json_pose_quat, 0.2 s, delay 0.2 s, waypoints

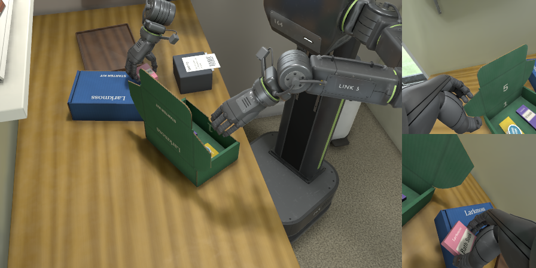R 511 -245 120, -13 2 -99, 98 -16 -13, 45, tips 13 8 105, 18 66 105, 4 66 105, -10 66 102, -23 62 92. L 559 151 266, -6 -42 -91, -99 14 0, 36, tips 12 -15 104, 18 -64 105, 4 -64 105, -10 -64 102, -23 -66 92. Base. Camera 1058 618 958, -45 -50 -74, -75 66 1
{"right": {"position": [0.511, -0.245, 0.120], "rotation": [0.050, -0.760, -0.646, 0.043], "gripper": 0.045, "thumb": [0.013, 0.008, 0.105], "index": [0.018, 0.066, 0.105], "middle": [0.004, 0.066, 0.105], "ring": [-0.010, 0.066, 0.102], "little": [-0.023, 0.062, 0.092]}, "left": {"position": [0.559, 0.151, 0.266], "rotation": [0.165, 0.639, -0.738, 0.140], "gripper": 0.036, "thumb": [0.012, -0.015, 0.104], "index": [0.018, -0.064, 0.105], "middle": [0.004, -0.064, 0.105], "ring": [-0.010, -0.064, 0.102], "little": [-0.023, -0.066, 0.092]}, "base": [0.000, 0.000, 0.000]}

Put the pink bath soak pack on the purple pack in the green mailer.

{"right": {"position": [0.523, -0.136, 0.115], "rotation": [0.038, -0.744, -0.667, 0.030], "gripper": 0.031, "thumb": [0.014, 0.025, 0.103], "index": [0.017, 0.057, 0.104], "middle": [0.003, 0.061, 0.104], "ring": [-0.010, 0.064, 0.102]}, "left": {"position": [0.559, 0.152, 0.265], "rotation": [0.162, 0.637, -0.741, 0.139]}}
